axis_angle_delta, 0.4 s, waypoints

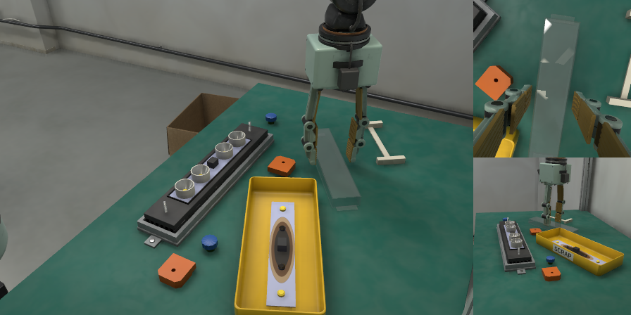R 517 -689 48, 0 1 -100, 55 -83 -1, 70. Camera -242 -914 578, 70 42 -57, 49 -87 -4

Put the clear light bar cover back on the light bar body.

position: 0.0 0.0 -1.5; rotation: -0.81 -0.59 0.00 0.3; gripper: 7.0
